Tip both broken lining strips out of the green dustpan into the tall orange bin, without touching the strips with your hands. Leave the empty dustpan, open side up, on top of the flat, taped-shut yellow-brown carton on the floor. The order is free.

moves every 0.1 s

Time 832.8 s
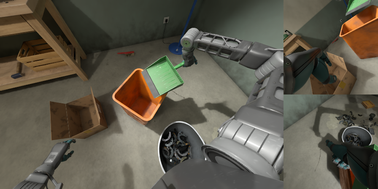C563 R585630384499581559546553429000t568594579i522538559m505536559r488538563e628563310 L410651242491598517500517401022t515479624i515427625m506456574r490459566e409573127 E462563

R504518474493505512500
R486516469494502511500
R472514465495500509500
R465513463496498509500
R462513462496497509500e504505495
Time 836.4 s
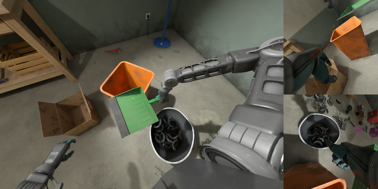C563 R532654325457581540529554421000t568594579i522538559m505536559r488538563e617557319 L410651242491598517499517401022t515479624i515427625m506456574r490459566e409573128 E462563

B447512473
B444512471
B441512470
B438511468
B435510467
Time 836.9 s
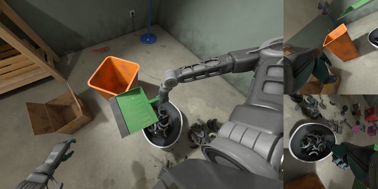C563 R532654325457581540529554421000t568594579i522538559m505536559r488538563e616557320 L410651242491598517499517401022t515479624i515427625m506456574r490459566e408573128 E462563

B432509466
B429507465
B427506464
B425505463
B423503463
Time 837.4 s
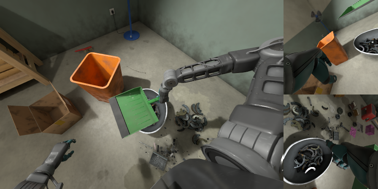C563 R532654325457581540529554421000t568594579i522538559m505536559r488538563e615557320 L410651242491598517499517401022t515479624i515427625m506456574r490459566e407573128 E462563

B421500462
B419498461
B418496461
B418494461
B418492461
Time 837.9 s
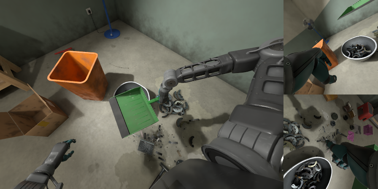C563 R532654325457581540529554421000t568594579i522538559m505536559r488538563e614557320 L410651242491598517500517401022t515479624i515427625m506456574r490459566e407573128 E462563

B418490461
B419487461
B420485461
B421483461
B422481461
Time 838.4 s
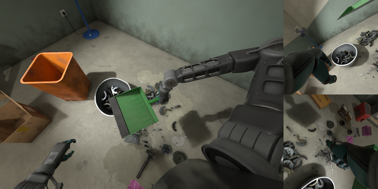C563 R532654325457581540529554421000t568594579i522538559m505536559r488538563e614557320 L410651242491598517500517401022t515479624i515427625m506456574r490459566e407573127 E462563

B424480462
B426478463
B429476464
B432475465
B434475466
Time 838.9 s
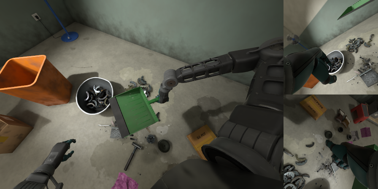C563 R532654325457581540529554421000t568594579i522538559m505536559r488538563e614557319 L410651242491598517500517401022t515479624i515427625m506456574r490459566e406573127 E462563

B437474467
B441474467
B444474469
B447474470
B451474472
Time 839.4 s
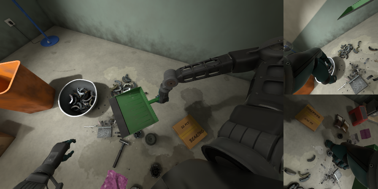C563 R532654325457581540529554421000t568594579i522538559m505536559r488538563e615557318 L410651242491598517500517401022t515479624i515427625m506456574r490459566e407573127 E462563

B455474473
B458475475
B461477477
B464478479
B468479480
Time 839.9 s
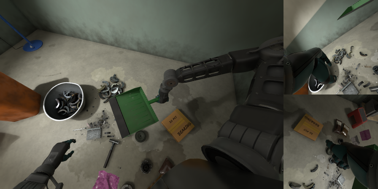C563 R532654325457581540529554421000t568594579i522538559m505536559r488538563e616557317 L410651242491598517500517401022t515479624i515427625m506456574r490459566e407573127 E462563

B472481482
B476483484
B479485486
B482487488
B485489490
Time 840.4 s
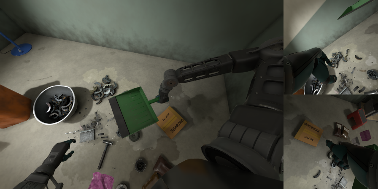C563 R532654325457581540529554421000t568594579i522538559m505536559r488538563e618557317 L410651242491598517500517401022t515479624i515427625m506456574r490459566e408573127 E462563

B488491492
B491494494
B495496497
hold
hold
